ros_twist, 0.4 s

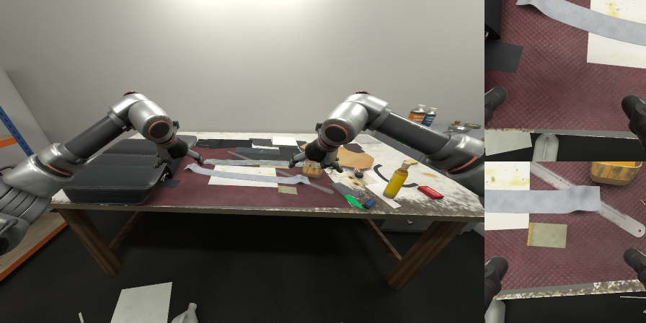R 657 -219 892, 57 0 -82, 0 -100 0, 105, tips 0 -63 145, 23 100 131, 0 61 147, -23 103 129. L 659 240 894, 58 0 -82, 0 -100 0, 105, tips 0 62 145, 23 -102 130, 0 -61 147, -23 -101 131. Base. Camera 141 4 1193, 87 3 -49, 4 -100 0

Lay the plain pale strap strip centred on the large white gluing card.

finished: true
